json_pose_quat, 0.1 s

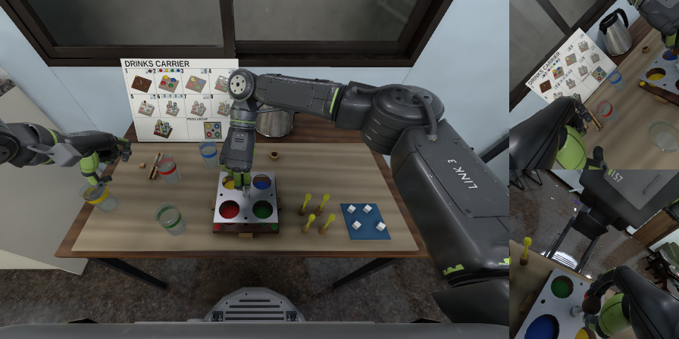R 409 25 155, 0 0 -100, -98 18 0, 24, tips 14 26 124, 24 65 125, 6 66 125, -9 40 59, -21 39 54. L 385 316 215, 0 0 -100, -97 26 0, 27, tips 16 -18 107, 16 -76 108, 6 -43 74, -10 -40 66, -22 -39 59. Base. Head 0 52. Camera 98 3 585, 62 0 -78, 0 -100 0
{"right": {"position": [0.409, 0.025, 0.155], "rotation": [0.002, 0.639, -0.769, 0.001], "gripper": 0.024, "thumb": [0.014, 0.026, 0.124], "index": [0.024, 0.065, 0.125], "middle": [0.006, 0.066, 0.125], "ring": [-0.009, 0.040, 0.059], "little": [-0.021, 0.039, 0.054]}, "left": {"position": [0.385, 0.316, 0.215], "rotation": [0.002, 0.610, -0.792, -0.001], "gripper": 0.027, "thumb": [0.016, -0.018, 0.107], "index": [0.016, -0.076, 0.108], "middle": [0.006, -0.043, 0.074], "ring": [-0.010, -0.040, 0.066], "little": [-0.022, -0.039, 0.059]}, "base": [0.000, 0.000, 0.000], "head": [-0.001, 0.900]}

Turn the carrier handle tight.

{"right": {"position": [0.409, 0.024, 0.155], "rotation": [0.000, 0.441, -0.897, -0.003], "gripper": 0.010, "thumb": [0.018, 0.039, 0.121], "index": [0.023, 0.059, 0.123], "middle": [0.006, 0.061, 0.123], "ring": [-0.010, 0.041, 0.058], "little": [-0.021, 0.040, 0.052]}, "left": {"thumb": [0.016, -0.017, 0.107], "index": [0.016, -0.077, 0.108], "middle": [0.006, -0.044, 0.074], "little": [-0.021, -0.039, 0.059]}}
